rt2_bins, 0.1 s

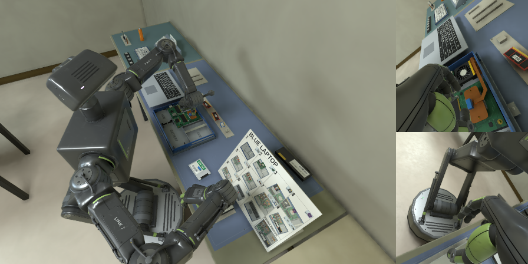R 352 -222 897, 0 0 -100, -91 41 0, 56, tips 15 11 124, 24 82 126, 6 83 125, -10 40 66, -22 39 60. L 342 341 867, 2 6 -100, 46 -89 -4, 21, tips 16 -22 107, 17 -72 108, 7 -44 74, -10 -41 66, -21 -40 59. Base. Camera 372 -534 1737, 1 64 -77, 100 -4 -2

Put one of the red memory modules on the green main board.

0 128 128 128 128 128 128 105 128 128 128 128 128 128 128 128 128 128 128 128 128 128 128 135 128 130 128 128 141 193 128 128 128 128 128 128 128 128 128 128 128 128 128 128 128 128 128 128
